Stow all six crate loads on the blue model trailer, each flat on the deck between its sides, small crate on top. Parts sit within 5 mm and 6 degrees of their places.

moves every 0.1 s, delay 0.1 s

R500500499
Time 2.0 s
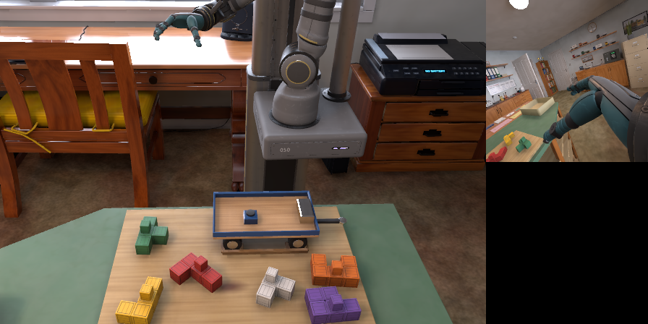C536 R464594507499532405404475493081t513490603i518589604m503590605e553552527

Rm500499500
Ri498500500m500484499
Ri496500500m500463488
Ri496500500m501452468
Ri497500500m502463463
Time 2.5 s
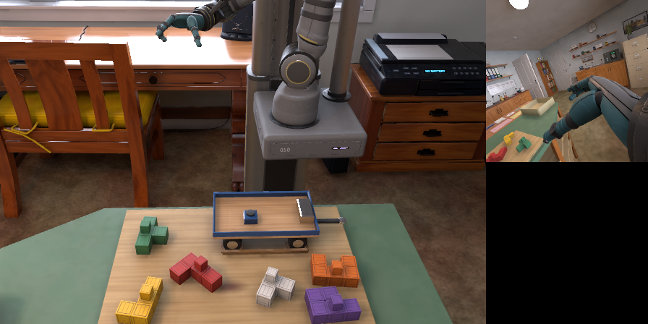C536 R464594507499532405404475493074t513490603i515589604m503563600e553552527

Rm501483472
Rm501496487
Rm500499494
Rm500500496
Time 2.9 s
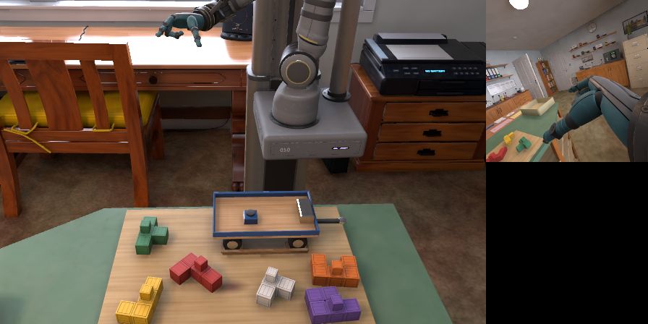C536 R464594507499532405404475493061t513490603i513589604m505537566e553552527

R498500498m500500497
R492503495502500498500
R482507489504500494500
R469512480506500491500
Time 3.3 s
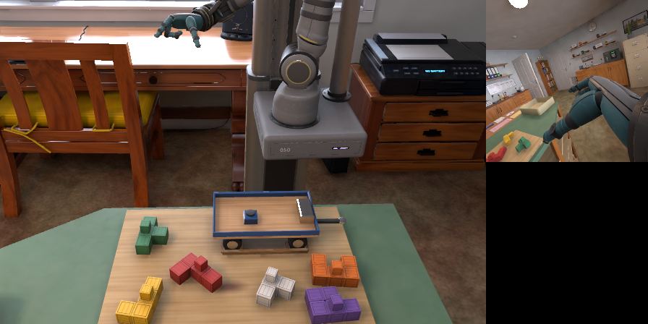C536 R463594506499533406403476493061t513489603i513589604m505537563e553552527

R457518469509501488500
R447523455511502486500
R441528439514503486500
R440531419515504487500
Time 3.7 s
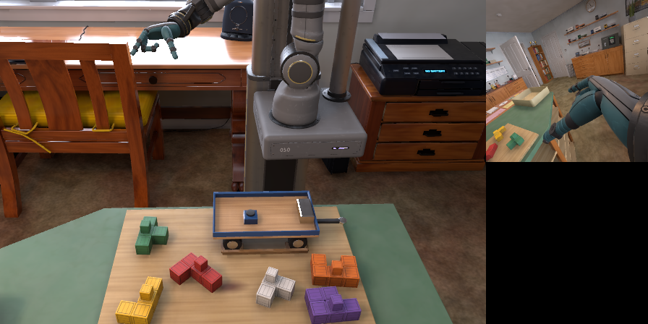C536 R447601495504543410401492491061t513489603i513589604m505537562e542551528

R444534399515505490500e446510475
R454534379513507494500e448516461
R471535362511508497500e455522447
R492534352508509500500e465527438
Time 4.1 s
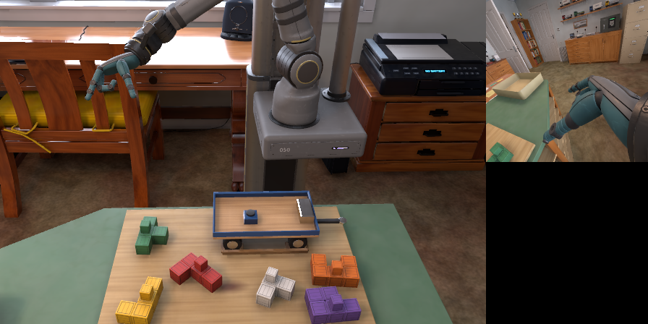C536 R428613460506557418400505496061t513489603i513589604m505537562e523554521

R515531350504509502500e478532433
R537528354500508504500
R554525366496508505500
R565522383494508505500
